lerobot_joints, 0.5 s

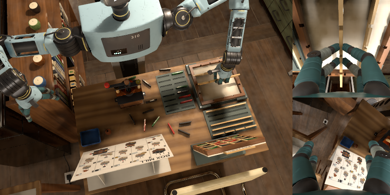R joints 97 102 -65 129 -70 115 91, 284 -394 353, 0 0 -100, -50 87 0, 112, tips 19 -66 131, 19 66 131, -19 66 131, -19 -66 131. L joints 52 114 -93 127 77 -50 17, 231 456 63, 1 0 -100, -100 1 -1, 0, tips 19 7 130, 19 -8 131, -19 -8 131, -19 8 131. Torso joints 750. Base. Camera 686 -37 1232, -35 6 -93, 23 97 -2
{"right_j1.pos": 96.7, "right_j2.pos": 101.9, "right_j3.pos": -65.2, "right_j4.pos": 128.6, "right_j5.pos": -70.3, "right_j6.pos": 114.9, "right_j7.pos": 91.0, "right_grip.pos": 100, "right_thumb_x.pos": 18.6, "right_thumb_y.pos": -65.9, "right_thumb_z.pos": 131.1, "right_index_x.pos": 18.6, "right_index_y.pos": 65.7, "right_index_z.pos": 131.2, "right_middle_x.pos": -18.6, "right_middle_y.pos": 65.7, "right_middle_z.pos": 131.2, "right_ring_x.pos": -18.6, "right_ring_y.pos": -65.7, "right_ring_z.pos": 131.2, "left_j1.pos": 51.9, "left_j2.pos": 114.3, "left_j3.pos": -93.2, "left_j4.pos": 127.5, "left_j5.pos": 77.1, "left_j6.pos": -50.2, "left_j7.pos": 17.0, "left_grip.pos": 0, "left_thumb_x.pos": 18.7, "left_thumb_y.pos": 7.4, "left_thumb_z.pos": 130.1, "left_index_x.pos": 18.6, "left_index_y.pos": -8.5, "left_index_z.pos": 130.8, "left_middle_x.pos": -18.6, "left_middle_y.pos": -8.1, "left_middle_z.pos": 130.9, "left_ring_x.pos": -18.6, "left_ring_y.pos": 7.9, "left_ring_z.pos": 130.6, "t1.pos": 749.8, "forward.pos": 0.0, "left.pos": 0.0, "turn_left.pos": 0.0}

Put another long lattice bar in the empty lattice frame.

{"right_j1.pos": 96.7, "right_j2.pos": 101.9, "right_j3.pos": -65.2, "right_j4.pos": 128.6, "right_j5.pos": -70.3, "right_j6.pos": 114.9, "right_j7.pos": 91.0, "right_grip.pos": 100, "right_thumb_x.pos": 18.6, "right_thumb_y.pos": -65.8, "right_thumb_z.pos": 131.2, "right_index_x.pos": 18.6, "right_index_y.pos": 65.7, "right_index_z.pos": 131.2, "right_middle_x.pos": -18.6, "right_middle_y.pos": 65.7, "right_middle_z.pos": 131.2, "right_ring_x.pos": -18.6, "right_ring_y.pos": -65.7, "right_ring_z.pos": 131.2, "left_j1.pos": 51.2, "left_j2.pos": 114.7, "left_j3.pos": -96.2, "left_j4.pos": 127.5, "left_j5.pos": 75.3, "left_j6.pos": -47.4, "left_j7.pos": 17.2, "left_grip.pos": 0, "left_thumb_x.pos": 18.6, "left_thumb_y.pos": -21.2, "left_thumb_z.pos": 110.3, "left_index_x.pos": 18.6, "left_index_y.pos": 32.8, "left_index_z.pos": 94.2, "left_middle_x.pos": -18.6, "left_middle_y.pos": 33.1, "left_middle_z.pos": 94.4, "left_ring_x.pos": -18.6, "left_ring_y.pos": -32.9, "left_ring_z.pos": 95.7, "t1.pos": 749.4, "forward.pos": -0.2, "left.pos": 0.1, "turn_left.pos": 0.0}
